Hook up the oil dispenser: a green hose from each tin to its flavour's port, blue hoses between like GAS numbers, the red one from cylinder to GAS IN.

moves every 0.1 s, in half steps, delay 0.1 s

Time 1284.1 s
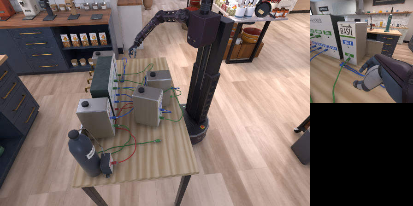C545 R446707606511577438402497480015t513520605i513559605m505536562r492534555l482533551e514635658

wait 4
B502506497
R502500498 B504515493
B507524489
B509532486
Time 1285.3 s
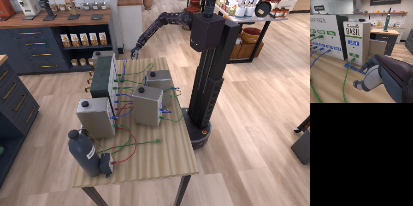C545 R452707595507578437401497486015t513520605i513559605m505536562r492534555l482533551e523635643

R501500496 B519562473
B520565471
B521567470
B521567471
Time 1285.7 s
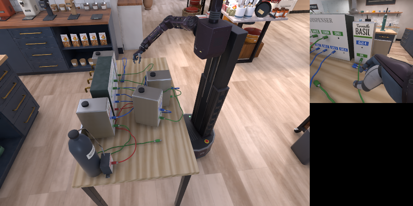C545 R459707580502578437400497494015t513520605i513559605m505536562r492534555l482533551e534635622

B520567471
B520565472
B519562473
B518559474
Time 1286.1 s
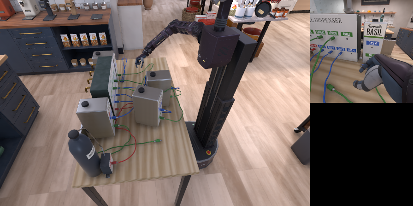C545 R465707562497578437400497502015t513520605i513559605m505536562r492534555l482533551e543635598

B516553477
B514548479
B512540483
B510532486
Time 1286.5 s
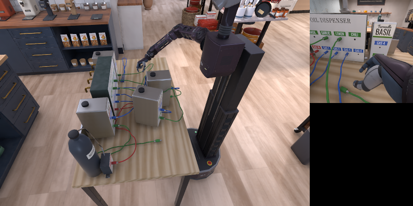C545 R469707547492578438400498509015t513520605i513559605m505536562r492534555l482533551e549635577

B507524489
B504515493
B502507497
hold
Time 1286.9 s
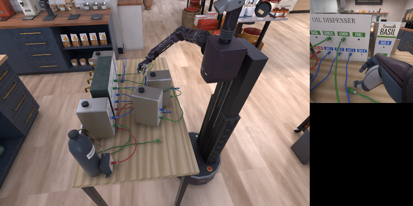C545 R470707540490578438401498513015t513520605i513559605m505536562r492534555l482533551e551636568

hold
hold
hold
hold
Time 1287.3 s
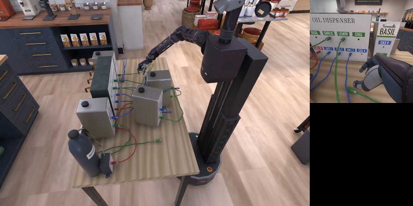C545 R471707541490578438401498513015t513520605i513559605m505536562r492534555l482533551e552635567

hold
hold
R500506498
R501516496
